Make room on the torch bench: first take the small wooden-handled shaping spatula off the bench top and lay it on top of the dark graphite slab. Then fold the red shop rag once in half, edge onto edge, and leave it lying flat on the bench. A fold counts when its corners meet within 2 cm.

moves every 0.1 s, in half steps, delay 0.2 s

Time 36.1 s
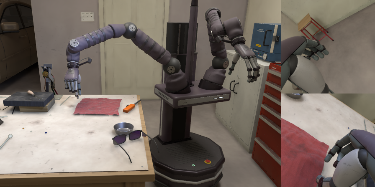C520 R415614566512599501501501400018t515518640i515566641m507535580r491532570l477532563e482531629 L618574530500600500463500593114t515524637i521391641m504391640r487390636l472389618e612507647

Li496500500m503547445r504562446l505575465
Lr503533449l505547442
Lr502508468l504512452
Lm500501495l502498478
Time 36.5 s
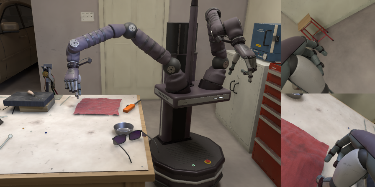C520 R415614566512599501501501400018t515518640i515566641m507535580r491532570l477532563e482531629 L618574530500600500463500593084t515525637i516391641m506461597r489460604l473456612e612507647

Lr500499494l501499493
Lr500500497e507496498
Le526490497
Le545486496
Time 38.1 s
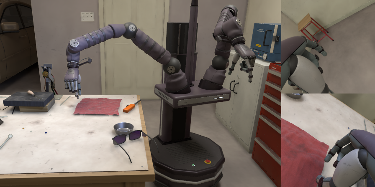C520 R415614566512599501501501400018t515518640i515566641m507535580r491532570l477532563e482531629 L618574530500600500463500593082t515525637i515391641m507465580r491468570l478468563e637503644

Le549508483
Le547510480
L499500502t500495502i500506500e543512481
L485502502499502502500t500489502i500512500e519508485
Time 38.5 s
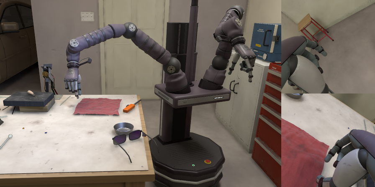C520 R415614566512599501501501400018t515518640i515566641m507535580r491532570l477532563e482531629 L618574530500600500463500593082t515525637i515391641m507465580r491468570l478468563e646504641

L466504503t500489502i500512500
L435510502499506504500t500487500i500512500
L405516504499508504500t500488500i500512500
L382522503500512506500t500489500i500512500
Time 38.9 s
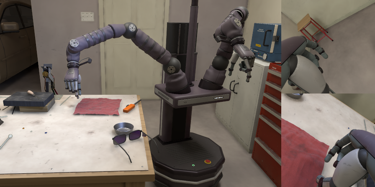C520 R415614566512599501501501400018t515518640i515566641m507535580r491532570l477532563e482531629 L617574530500600500463500593069t515516640i515400641m507465580r491468570l478468563e650505639

L370524504500512506500t500489500i500512500
L363524506500512506500t500489500i500512500
L360524508498512506500t500490500i500512500
L360524509498512506500t500493500i500512500
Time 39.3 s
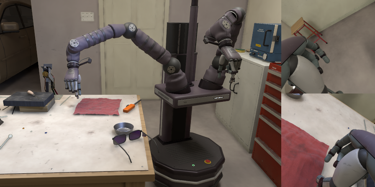C520 R415614566512599501501501400018t515518640i515566641m507535580r491532570l477532563e482531629 L602577530498600500467499595046t515501640i515416641m507465580r491468570l478468563e644506635

L361526512498512506500t500495500i500505500
L361526514500514508500t500496500i500504500
L360526516500514508500t500494500
L361526518498514508500t500496499i501511497m500500499r500500499l500500499
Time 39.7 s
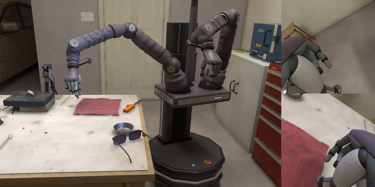C520 R415614566512599501501501400018t515518640i515566641m507535580r491532570l477532563e482531629 L576582531494600500475499597025t515488640i515432641m507465580r491468570l478468563e633510629

L363526521498512506500t500498500i500500499m500501500r499500500l501500500
L364528525498512506500t500499500i500497501m500500501r500500501l500500501
L365528528500512506500m500500501r500500501l500500501e426542476
L366528532500512508500e426544481
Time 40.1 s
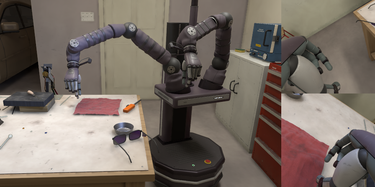C520 R415614566512599501501501400018t515518640i515566641m507535580r491532570l477532563e483531629 L553586534491600500482498598016t515483639i515439639m507465579r491468570l478468562e622514625

L367528534498512508500e425546485
L367528541498512508500
L370528546498512508500
L372528555500512508500
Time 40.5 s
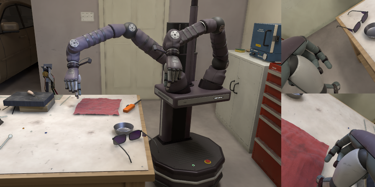C520 R415614566512599501501501400018t515518640i515566641m507535580r491532570l477532563e483531629 L530591538487599501489498599018t515483640i515434641m507465580r491468570l478468563e610521622

L374530561498514508500
L379530567498514508500
L380532569498512508500
R502504501 L384538570500512506500
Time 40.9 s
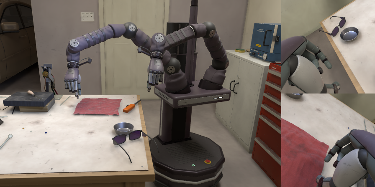C520 R415614566512599501501501400018t515518640i515566641m507535580r491532570l477532563e483531629 L508596546484599501496498600018t515483640i515434641m507465580r491468570l478468563e597528622

R502510501 L384546569500512506500
R502518501e495508490 L390560564500512506500
R502524501e495508488 L397572555498512508500
R504526501e494508486 L410582545498512508500e441584504
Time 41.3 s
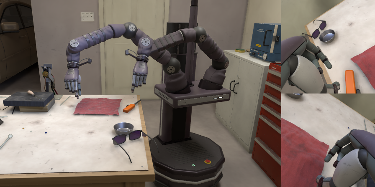C520 R415615566512599501501501400018t515518640i515566641m507535580r491532570l477532563e482531629 L491601556481598502503498600018t515483640i515434641m507465580r491468570l478468563e585536626

R504528501e493510490 L424586534498512506500e455588491
R502524501e495510490 L446572522500508506500e473578478
R502518501e495510490 L467554513501506504500e485560479
L484530506e494538486
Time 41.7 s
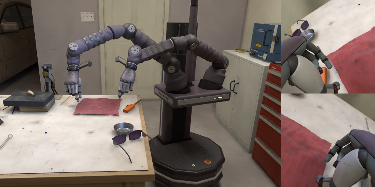C520 R415619566512599501501501400018t515518640i515566641m507535580r491532570l477532563e482532627 L474613565478598503510499600018t515483640i515434641m507465580r491468570l478468563e575549627

hold
hold
R502498501
hold
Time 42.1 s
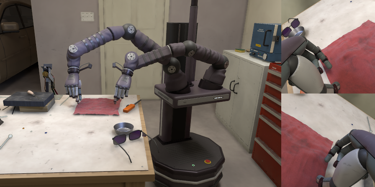C520 R415622566512599501501501400018t515518640i515566641m507535580r491532570l477532563e482532626 L467621567476597504513499599018t515483640i515434641m507465580r491468570l478468563e573556624

hold
hold
hold
L506498502
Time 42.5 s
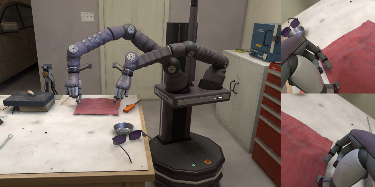C520 R415622566512599501501501400018t515518640i515566641m507535580r491532570l477532563e482532626 L467622567476597504513499599018t515483640i515434641m507465580r491468570l478468563e573556624

hold
hold
hold
hold
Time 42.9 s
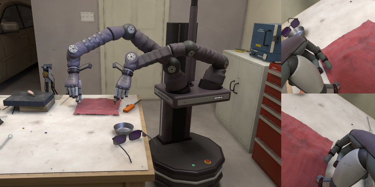C520 R415622566512599501501501400018t515518640i515566641m507535580r491532570l477532563e482532626 L468622567476597504513499599018t515483640i515434641m507465580r491468570l478468563e574556624

R502510501499500502500 L502510501
R504522499 L502522501
R504532499 L502532501
R504532499 L502534501
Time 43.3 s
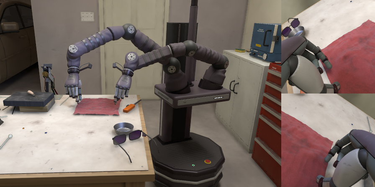C520 R415622566512599501501501400018t515518640i515566641m507535580r491532570l477532563e482532626 L468622567476597504513499599018t515483640i515434641m507465580r491468570l478468563e574556624

R502526499 L504528501
R502520501 L504522501
R502512501
R502506501 L502506501
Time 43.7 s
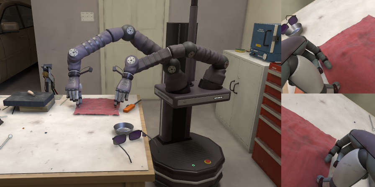C520 R415627566512599501501501400018t515518640i515566641m507535580r491532570l477532563e480534626 L468627567476597504513499599018t515483640i515434641m507465580r491468570l478468563e573557624

hold
hold
hold
hold
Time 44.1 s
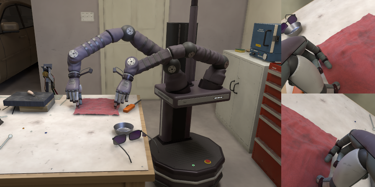C520 R415628566512599500501500400018t515517640i515566640m507535580r491532570l477532563e480535626 L468628567476597504513499599018t515483640i515434641m507465580r491468570l478468563e573558624

L502506501
R504506501i500501501 L502508501t499500500
Li499499500
L501508502500500500500
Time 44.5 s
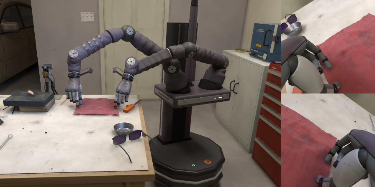C520 R415628566511599501501500400018t515517640i515566640m507535580r491532570l477532563e480535626 L468629567476597504513499599018t515483640i515434641m507465580r491468570l478468563e573558624

Rt499501500
Lt500499500i500498500
hold
Ri501501501
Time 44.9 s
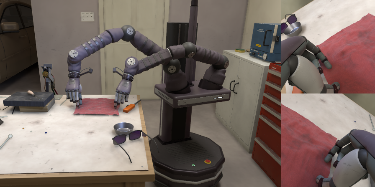C520 R415628566511599500501500400019t515517640i515566640m507535580r491532570l477532563e480535626 L467629567476597504513499599018t515483639i515434640m507465580r491468570l478468563e573558624

hold
Rt500505500i500496500 L502508501t500495500i500503500
Ri499495500 Li500504500
Rt500505500 L502510501
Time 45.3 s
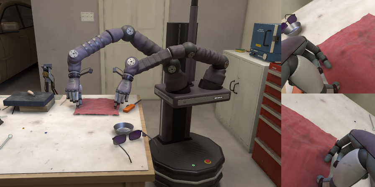C520 R415628566511599500501500400018t515517640i515566641m507535580r491532570l477532563e480535626 L468629567476597504513499599018t515482639i515433640m507465580r491468570l478468563e573558624

R501504502t500504500i500495500 Lt500496500i500504500
Rt500504500i500495500 Li500504500
R502506501t500504500i500495500 Lt500496500i500504500
Rt500504500i500496500 Lt500496500i500505500
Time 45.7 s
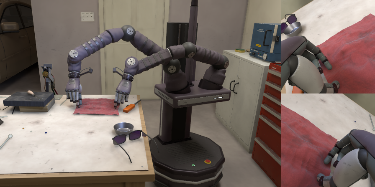C520 R415628566511599501501500400011t515522640i515560640m507535580r491532570l477532563e480535626 L467629567476597504513499599014t515480639i515437640m507465580r491468570l478468563e573558624

Rt500505500i500496500 Lt499495500i500505500
Ri500496500 L501512502t499495500i500505500
Rt499505500i500496500 Lt499501500i500505500
Rt499505500i500496500 Li500506500
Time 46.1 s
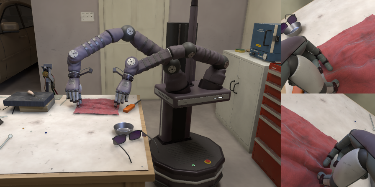C520 R415628566511599501501501400004t516525640i515554640m507535580r491532570l477532563e480535625 L467628567476597504513499599009t516477640i515441641m507465580r491468570l478468563e573558624

Ri500496500 L503512503i500506500
Rt500505500i500496500 Li500506500
R504504501t500505500i500496500 Li500507499
Rt499505500i500496500 Li500507499
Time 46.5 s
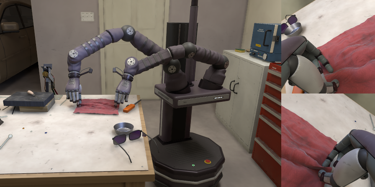C520 R415628566511599501501501400000t516530640i515550640m507535580r491532570l477532563e480535625 L467628566475597503513500599008t515478640i515444641m507465580r491468570l478468563e573558624

Rt499500500i500495500 L503512505i500506500
R502506501t500504499i501497499 Li501505500
Rt500511497i501492496m500500498r500500498l500500498 Li501506500
Rt501516496i502487494m500500496r500500496l500500497 Lt500496500i501503499l500500499
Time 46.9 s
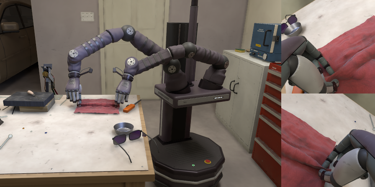C520 R415628566511599501501501400000t515531640i515547641m507535580r491532570l477532563e480535625 L467629566476597503513500599004t515477639i515452641m507465580r491468570l478468563e573558624

Rt501517495i503486493 Lt500491499i501507497m500500497r500500498l500500498
Rm500500496r500500496l500501497 Lt501486497i502511494m500500496r500500496l500500497
Rm500500496r500501496l500501497 L502512501t501486497i502511495m500500496l500500497
R504506501m500500496l500501497 Lm500500496r500500496l500500497
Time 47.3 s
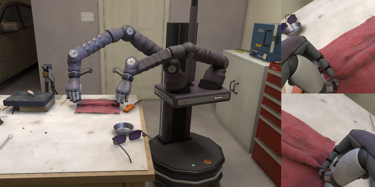C520 R415628566511599501501501400000t516531640i515546641m507535577r491532567l477532560e480535625 L467629567476597504513499599000t516475639i516458640m507465579r491468570l478468562e573558624

Rm500500496r500501497l500501497 Lt500487497m500500496r500499496l500499497
Rm500500496r500501497l500501497 Li500511495m500500496l500499497
Rm500500496r500501497l500501497 Lm500500496r500499497l500499497
Rm500501496r500501497l500501497 Lt500486497m500500496r500499497l500499497
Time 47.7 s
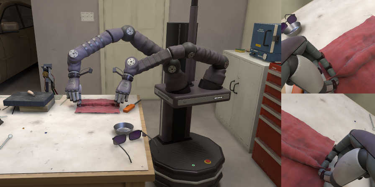C520 R415628566511599501501501400000t517532640i517547641m507535571r491533562l477533556e480535625 L467629567476597504513499599000t516474639i518459640m507465574r491467564l478468558e573558624

Rr500501498l500501498 Lm500500496r500499497l500499497
Rm500502498r500502498 Lm500499497r500499497
Lm500499498r500499498l499499498
Lm500498498r500498498e504516487
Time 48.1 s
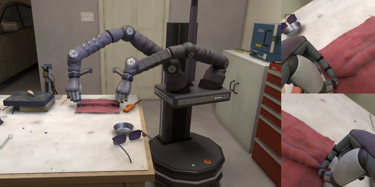C520 R415628566511599501501501400000t517532640i517547641m507536566r491535558l477535552e480535625 L467629567475597504513499599000t516474639i516459640m507465569r491466560l478467554e573558624

Ll499498499e509524476
Le513530468
Le513534468
R505494504 L505500506501500504500
